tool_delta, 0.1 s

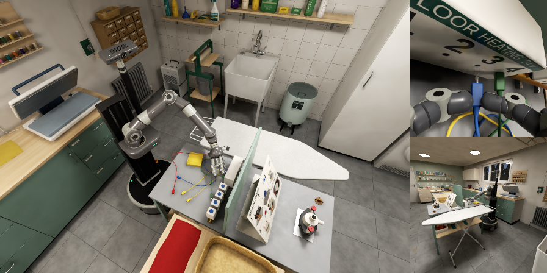R 76 1207 721, 30 58 -76, -34 -68 -65, 8, tips 0 -18 158, 30 93 177, 0 13 160, -30 95 176. Base. Camera 2134, -3 75 66, 100 4 0

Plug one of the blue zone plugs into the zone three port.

R508500504500501499492t500507496i500500500m500489494r500499500 B500500500
